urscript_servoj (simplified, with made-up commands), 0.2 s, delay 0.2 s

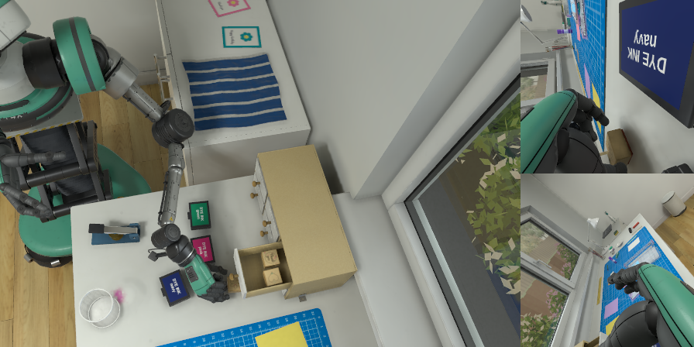R joints 126 34 -92 136 -154 73 6, 454 94 422, 44 89 -7, 89 -45 -8, 96, tips 15 -12 123, 21 106 124, 4 106 125, -13 107 122, -28 104 102. L joints 46 37 -37 81 -5 -62 3, 675 390 29, 19 75 -63, -97 24 0, 34, tips 15 -13 124, 15 -81 126, 6 -43 74, -10 -41 65, -21 -40 59. Torso joints 180. Camera 951 280 1224, -42 24 -88, 36 93 9
right: servoj([2.1904, 0.5968, -1.6102, 2.3804, -2.6933, 1.2823, 0.1094])
right: rq_move(0)
right: set_thumb([0.015, -0.012, 0.123])
right: set_index([0.021, 0.106, 0.124])
right: set_middle([0.004, 0.106, 0.125])
right: set_ring([-0.013, 0.107, 0.122])
right: set_little([-0.028, 0.104, 0.102])
left: servoj([0.8109, 0.6470, -0.6402, 1.4209, -0.0952, -1.0766, 0.0588])
left: rq_move(163)
left: set_thumb([0.015, -0.013, 0.124])
left: set_index([0.015, -0.081, 0.126])
left: set_middle([0.006, -0.043, 0.074])
left: set_ring([-0.010, -0.041, 0.065])
left: set_little([-0.021, -0.040, 0.059])
set_torso([0.180])

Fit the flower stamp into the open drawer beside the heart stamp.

left: servoj([0.8105, 0.6484, -0.6368, 1.3642, -0.1081, -1.0225, 0.0699])
left: rq_move(192)
left: set_thumb([0.015, -0.020, 0.124])
left: set_index([0.015, -0.072, 0.126])
